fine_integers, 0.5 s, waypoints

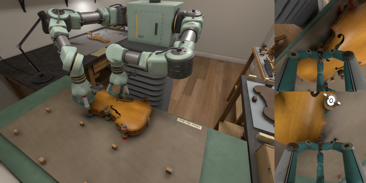R 536 -124 916, 0 1 -100, 99 -10 0, 17, tips 0 -14 133, 12 7 133, -19 11 133. L 389 -22 915, 0 0 -100, 20 98 0, 18, tips 0 14 133, 12 -7 133, -20 -11 133. Base. Camera 850 332 1392, -69 -37 -62, -47 88 0
53589,-12398,91551,-23308,-21005,-66,1680,0,-1353,13279,1163,698,13342,-1901,1127,13276,38877,-2215,91528,-3175,-31209,63,1786,0,1428,13251,1154,-686,13289,-2014,-1130,13276,0,0,0

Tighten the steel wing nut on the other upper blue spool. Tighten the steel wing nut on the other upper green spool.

53560,-12441,91590,-29825,-9740,-53,0,0,-423,12610,-264,-148,12273,-517,345,12381,38871,-2233,91501,-15594,-27284,52,0,0,167,12298,-691,393,11771,-191,-116,11960,-1,0,-2
